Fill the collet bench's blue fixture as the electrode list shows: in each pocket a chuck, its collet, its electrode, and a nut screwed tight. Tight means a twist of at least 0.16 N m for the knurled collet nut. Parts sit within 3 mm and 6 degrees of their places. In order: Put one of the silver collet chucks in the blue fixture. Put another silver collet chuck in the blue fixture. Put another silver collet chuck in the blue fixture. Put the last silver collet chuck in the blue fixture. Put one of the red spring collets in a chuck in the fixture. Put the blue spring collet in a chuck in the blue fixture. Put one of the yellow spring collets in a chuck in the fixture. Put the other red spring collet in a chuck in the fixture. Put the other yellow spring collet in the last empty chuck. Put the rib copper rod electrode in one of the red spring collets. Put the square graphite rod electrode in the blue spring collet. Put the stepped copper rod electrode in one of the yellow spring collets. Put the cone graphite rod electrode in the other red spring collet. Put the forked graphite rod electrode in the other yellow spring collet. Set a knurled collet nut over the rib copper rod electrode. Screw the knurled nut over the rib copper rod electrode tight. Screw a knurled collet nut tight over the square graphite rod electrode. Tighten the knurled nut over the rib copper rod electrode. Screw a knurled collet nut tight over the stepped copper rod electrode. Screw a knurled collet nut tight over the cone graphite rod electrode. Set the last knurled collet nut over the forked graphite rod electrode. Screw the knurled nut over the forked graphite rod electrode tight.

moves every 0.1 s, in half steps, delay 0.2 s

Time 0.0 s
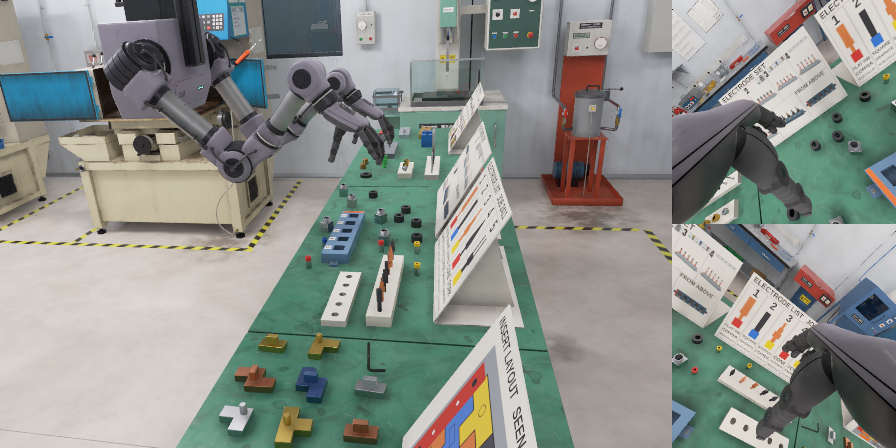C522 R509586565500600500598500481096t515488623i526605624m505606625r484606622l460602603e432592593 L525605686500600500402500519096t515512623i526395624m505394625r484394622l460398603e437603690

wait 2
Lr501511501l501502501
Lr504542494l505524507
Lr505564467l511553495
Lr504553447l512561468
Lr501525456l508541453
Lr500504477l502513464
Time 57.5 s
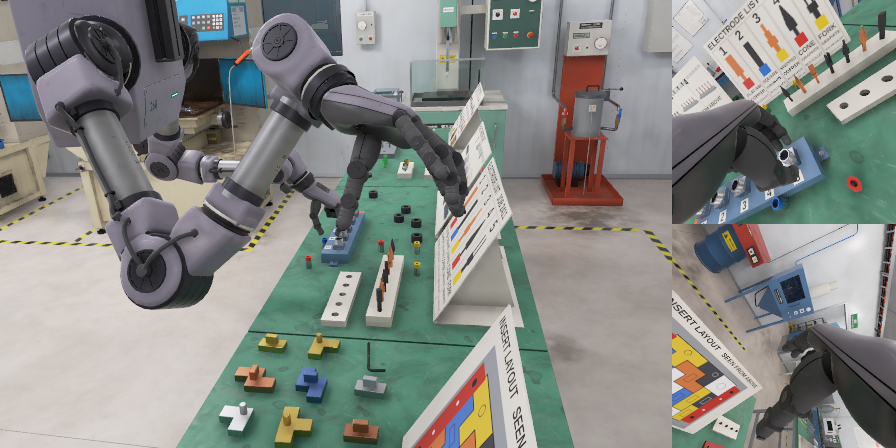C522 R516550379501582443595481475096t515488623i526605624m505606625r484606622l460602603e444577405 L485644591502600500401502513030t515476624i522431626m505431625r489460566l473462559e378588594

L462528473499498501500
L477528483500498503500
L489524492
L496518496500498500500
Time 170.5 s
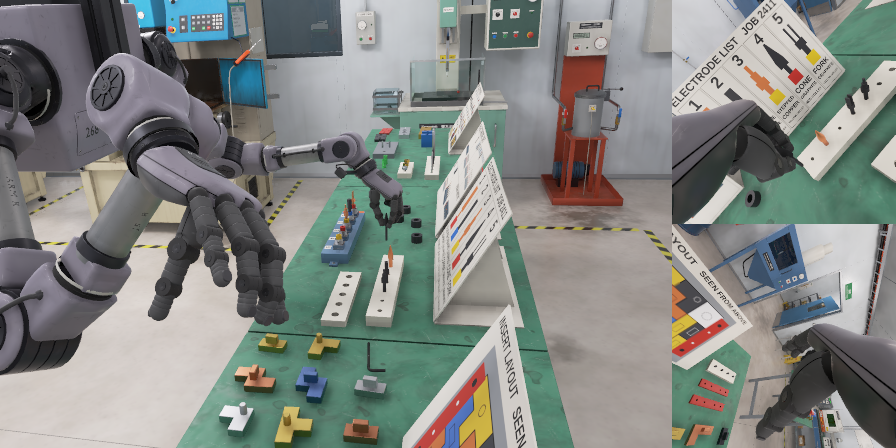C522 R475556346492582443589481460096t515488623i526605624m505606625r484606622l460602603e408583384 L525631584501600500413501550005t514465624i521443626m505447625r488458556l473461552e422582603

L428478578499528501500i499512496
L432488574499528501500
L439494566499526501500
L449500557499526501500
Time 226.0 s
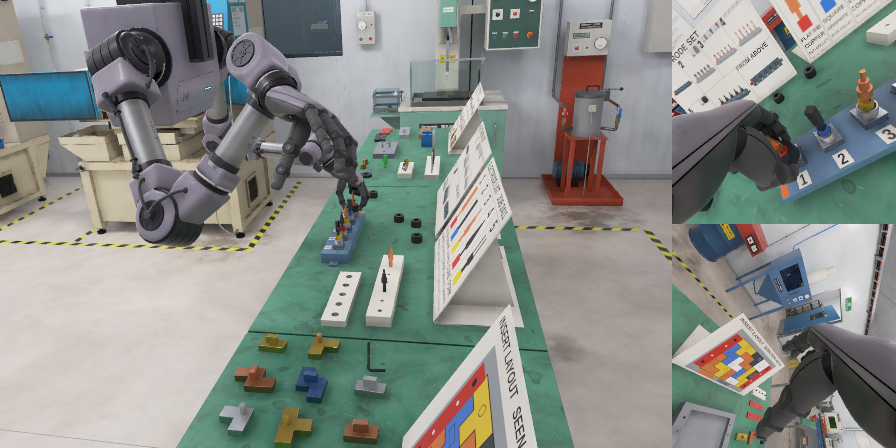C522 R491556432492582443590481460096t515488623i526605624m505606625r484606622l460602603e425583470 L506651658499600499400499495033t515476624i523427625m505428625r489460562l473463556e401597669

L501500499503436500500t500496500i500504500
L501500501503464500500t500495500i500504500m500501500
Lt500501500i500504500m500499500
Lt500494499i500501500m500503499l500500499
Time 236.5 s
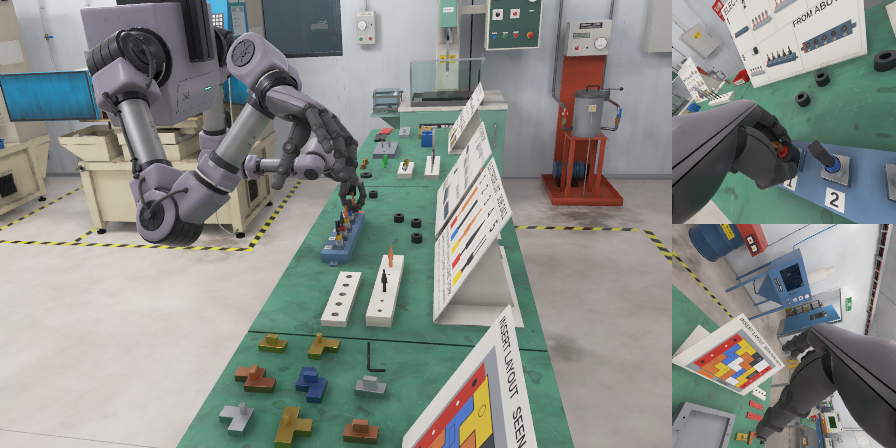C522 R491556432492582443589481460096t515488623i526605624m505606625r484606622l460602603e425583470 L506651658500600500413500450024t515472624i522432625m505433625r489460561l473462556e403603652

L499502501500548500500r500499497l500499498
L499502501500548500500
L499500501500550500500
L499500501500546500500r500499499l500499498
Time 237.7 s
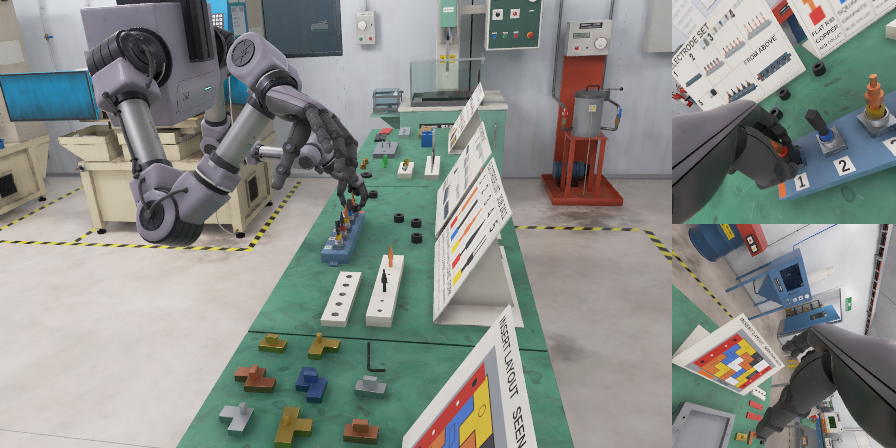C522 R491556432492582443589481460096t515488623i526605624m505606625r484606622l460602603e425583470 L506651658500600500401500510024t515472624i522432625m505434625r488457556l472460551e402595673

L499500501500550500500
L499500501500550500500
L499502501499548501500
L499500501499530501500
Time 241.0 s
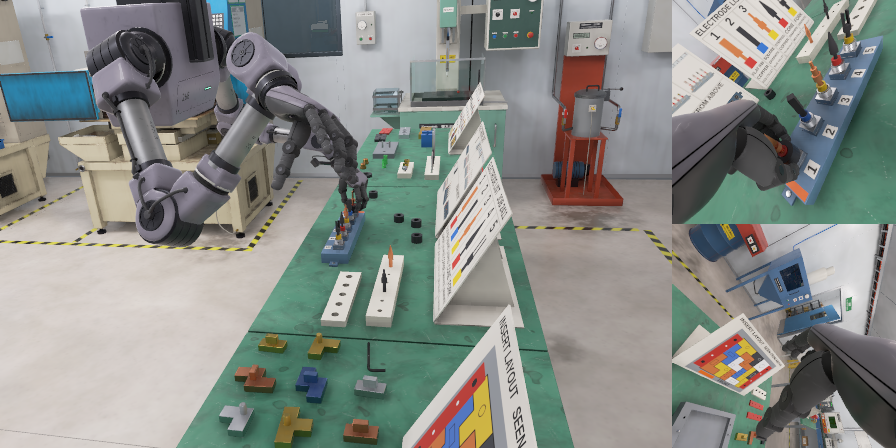C522 R491556432492582443590481460096t515488623i526605624m505606625r484606622l460602603e424583470 L506651659499600500414499551033t516476624i523427626m505429625r488458556l472460551e408587686

L501498496503392497500i500501500m500499500r500501506l500501505
L503498497501394499500t499498500i500502500m500502500r500500505l500502505
L503498497501410499500t499496501i499506500m500505500
L503498497501434499500m500505500r500500502
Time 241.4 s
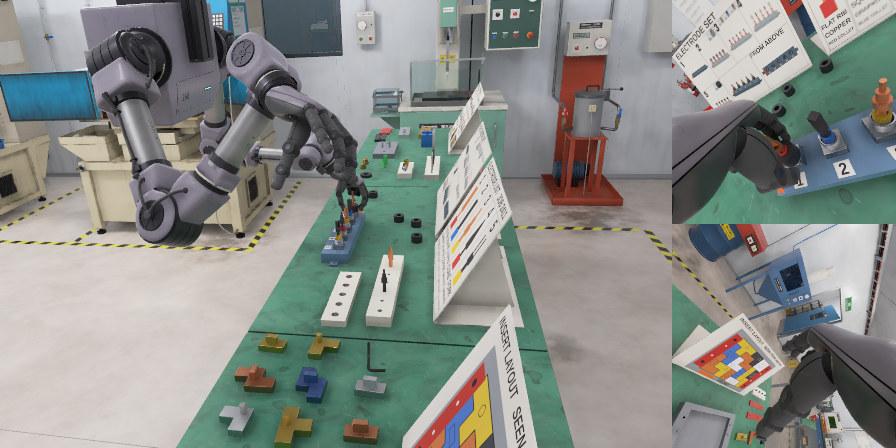C522 R491556432492582443589481460096t515488623i526605624m505606625r484606622l460602603e425583470 L506651658499600499403499476038t515479624i523426626m505426625r489460564l473462557e401600663

L501498499501464499500t500496500i499506500m500505500
Lt500494500i499506500m500506500
L500502500503502500500t500494500i500502500m500501500
L500502500t500499499i500502499m500502499
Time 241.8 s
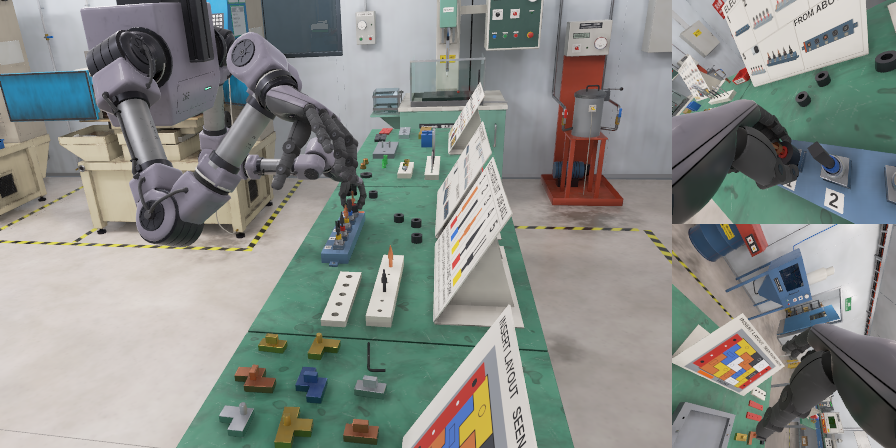C522 R491556432492582443589481460096t515488623i526605624m505606625r484606622l460602603e425583470 L506651658500600500415500448028t515474625i522431626m505431626r489460566l473462559e403603652

L500502500500502500500t501490497i500506498m500505498r500500499l500500499
Lt502481494i499512497m500511496r500500497l500500497
Lt503474491i499514496m500513495
Lr500500497
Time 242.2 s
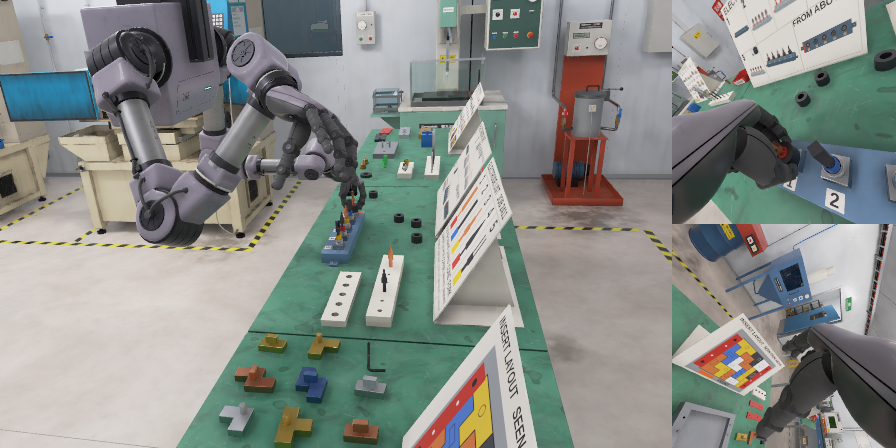C522 R491556432492582443590481460096t515488623i526605624m505606625r484606622l460602603e425583470 L506651658500600500414500449026t515473624i522433625m505433625r489460565l473462558e403603652

L500500500500504500500i499513496r500500497l500500498
L500500500500522500500l500500498
L499500501500540500500r500500497l500500498
L499500501500548500500r500500497l500500498
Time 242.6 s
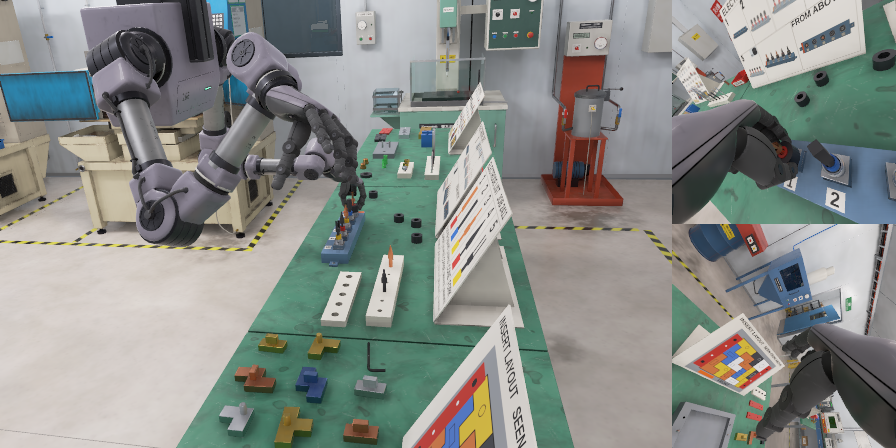C522 R491556432492582443589481460096t515488623i526605624m505606625r484606622l460602603e425583470 L506651658500600500411500455024t515472624i522433625m505433625r489460561l473462555e403603654

L500500500500548500500
L500500500500550500500t498476492i499514496r500499497l500499498
L499500501499548499500
L499500501499532499500t495476492l500499498
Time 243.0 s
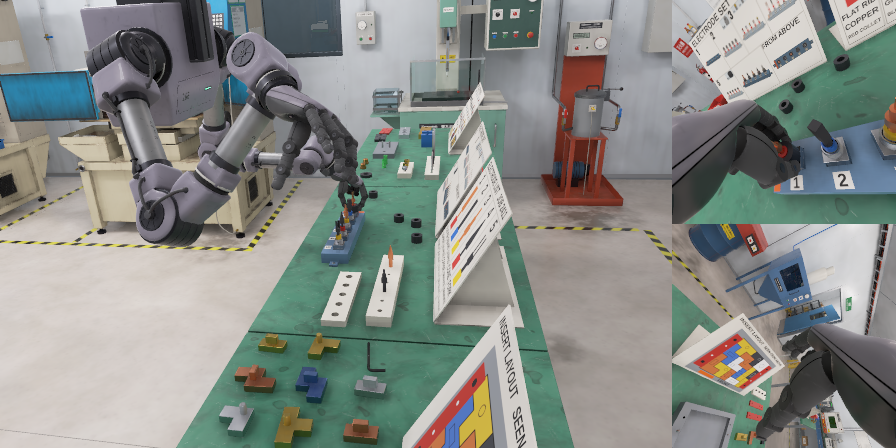C522 R491556432492582443590481460096t515488623i526605624m505606625r484606622l460602603e425583470 L506651658500600501401500489024t520472624i522433625m505434625r488460558l473462553e401598665

Lr500499499l500499499
hold
hold
L499500501499524501500t493477492r500499499l500499499
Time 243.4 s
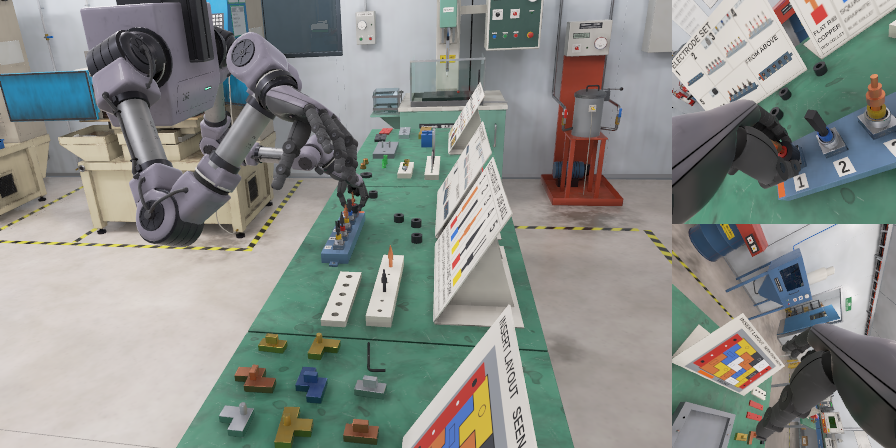C522 R491556432492582443589481460096t515488623i526605624m505606625r484606622l460602603e425583470 L506651658501600500400501502023t520471624i522433625m505434625r488458556l472461552e401596671

L500500503500544500500
L500500503500552500500
L500500503500550500500
L500498506500532500500t492477491
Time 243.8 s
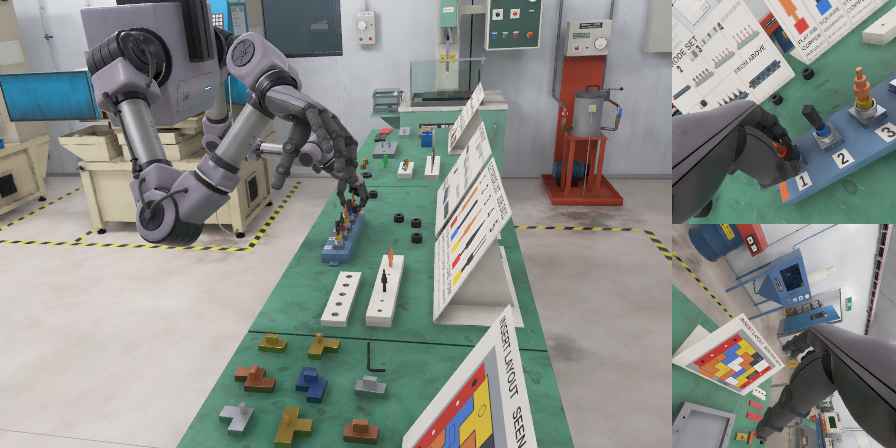C522 R491556432492582443590481460096t515488623i526605624m505606625r484606622l460602603e425583470 L506652657500600500404500527023t519471624i522434625m505433625r488457555l472460551e403592678

L500498506500514500500
hold
hold
L500500503501524501500
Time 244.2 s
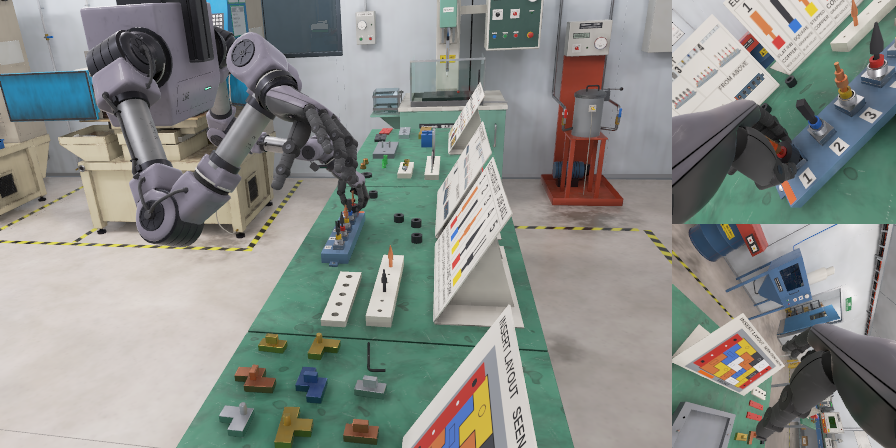C522 R491556432492582443590481460096t515488623i526605624m505606625r484606622l460602603e425583470 L506651658500600500408500539024t513472624i522433625m505433625r488457555l472460551e405589683

L500500503501546501500t499477492
L500500503500554500500
L500500503500550500500
L501498504500532500500
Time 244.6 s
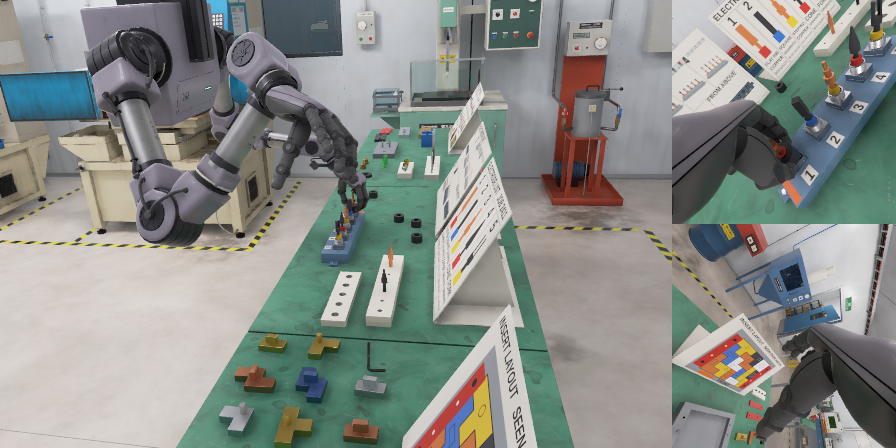C522 R491556432492582443589481460096t515488623i526605624m505606625r484606622l460602603e425583470 L506652658500600500421500561025t514472624i522433625m505433625r488457555l472460551e410586688

Lt502477493
hold
hold
L499500499499492501500t501488497i500508498m500506498
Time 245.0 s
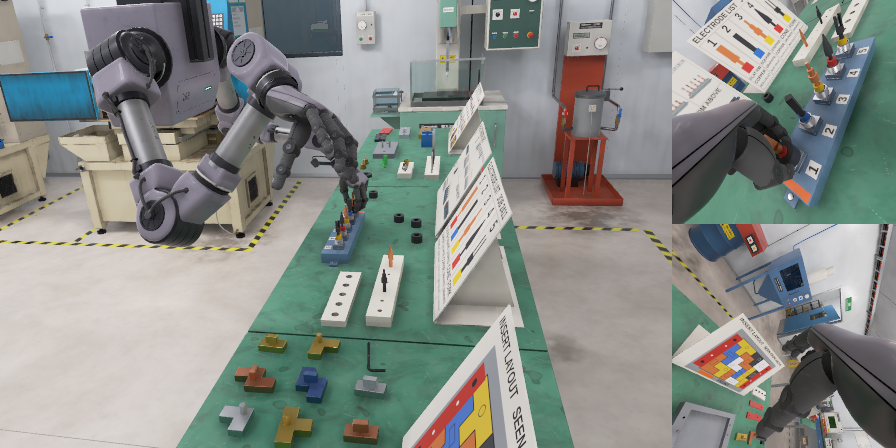C522 R491556432492582443589481460096t515488623i526605624m505606625r484606622l460602603e425583470 L506651658501600500430500571023t511471624i522432626m505434625r488457555l472460551e413584691

L499500499500482500500t499500500i500501500m500501500
L497498500500482500500t500501500i500499500m500499500
L497498500500486500500i500499500
L500500500500492500500t501500500i500499500m500499500
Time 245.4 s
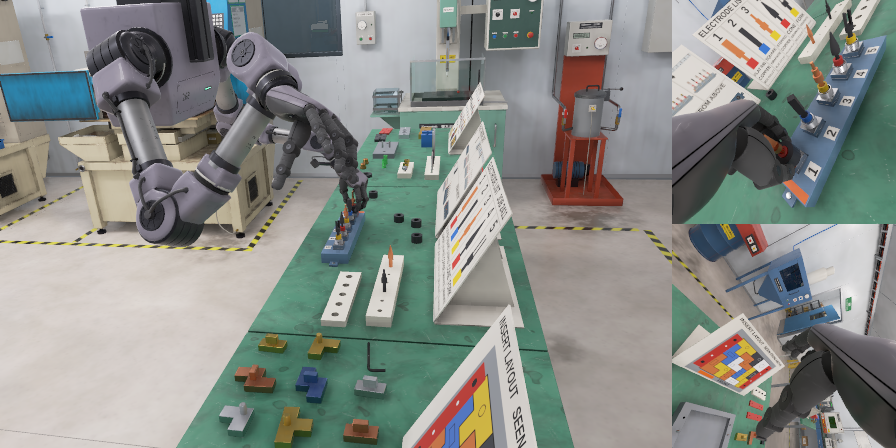C522 R491556432492582443590481460096t515488623i526605624m505606625r484606622l460602603e425583470 L506651658500600500423500564026t510473624i522431626m505432625r488457555l472460551e411585689

Lt500501500i500499500
Lt500505500i500495500m500496500r500500501
Lt503510500i501493500m500491500r500502505l500501504
Lt504509500r500503506
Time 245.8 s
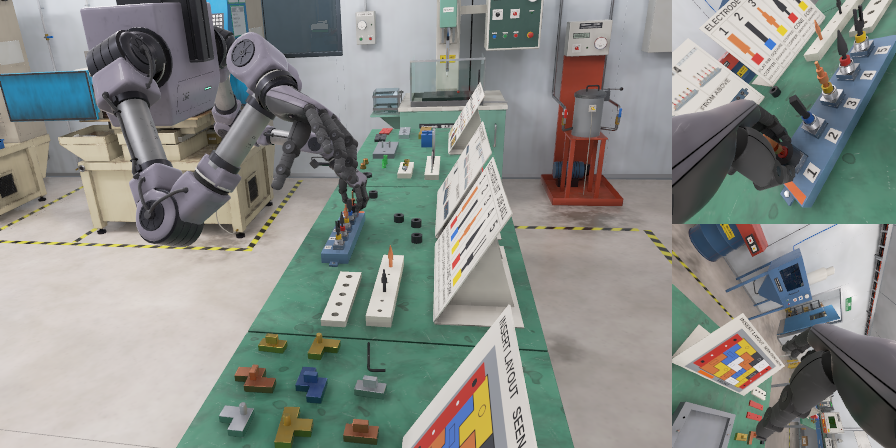C522 R491556432492582443590481460096t515488623i526605624m505606625r484606622l460602603e425583470 L506651658500600500421500561030t510475624i523429626m505431626r488457555l472460551e410585689

Lt504505501m500496500r500503507l500501504
Lr500501506l500501505
Lt501500500
L500496500i500501500l500501504
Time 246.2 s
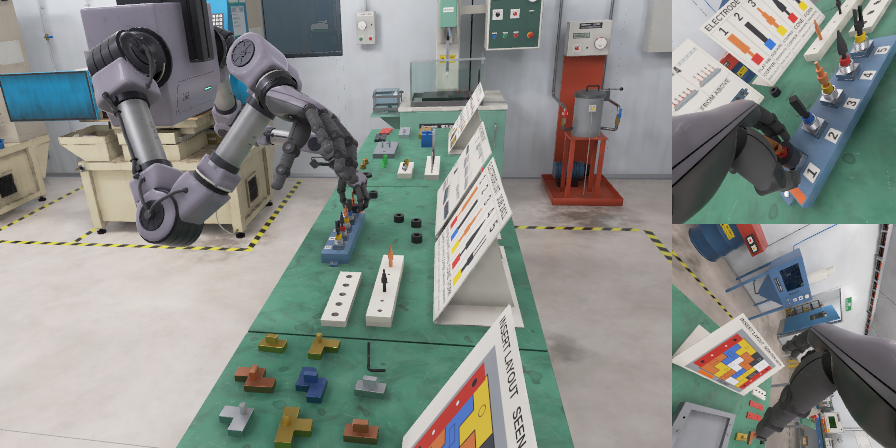C522 R491556432492582443590481460096t515488623i526605624m505606625r484606622l460602603e425583470 L506651658500600500421500562045t515483625i523423626m505423626r489461563l473461556e410585689

L500484500r500500501
L500466500
L501442501
L503422506
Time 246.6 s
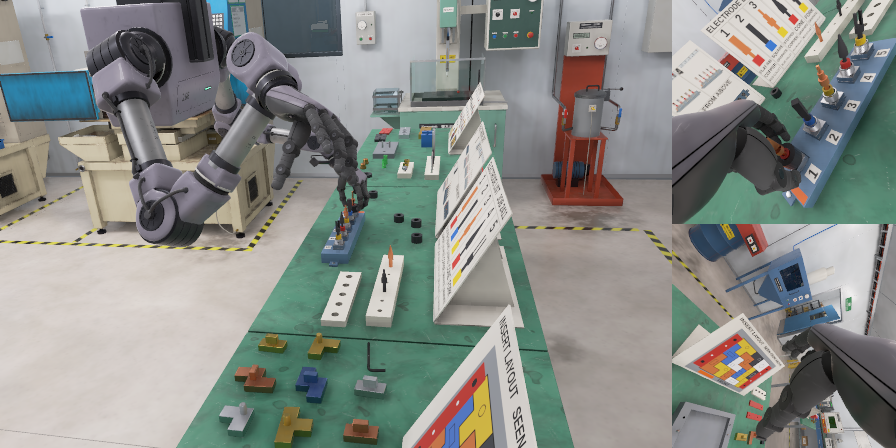C522 R491556432492582443590481460096t515488623i526605624m505606625r484606622l460602603e425583470 L506648658500600500421500561044t515483624i523424626m505424626r489460566l473462559e410583691

L520418520500498500500
L540422537500496500500
L559442557499494501500
L569464572499494501500
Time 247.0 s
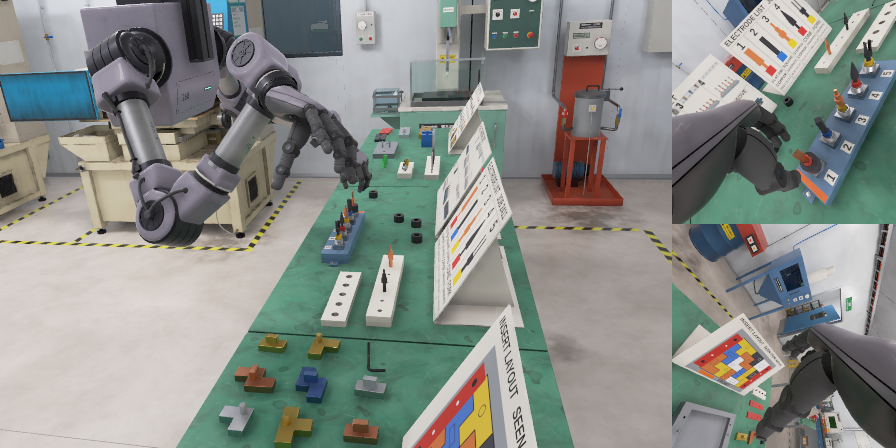C522 R491556432492582443590481460096t515488623i526605624m505606625r484606622l460602603e425583470 L510631662501600501420500560044t515483624i523424626m505424626r489460566l473462559e418563707

L571482585500494500500
L562494593500494500500
L550506600500492500500
L534516605501492499500
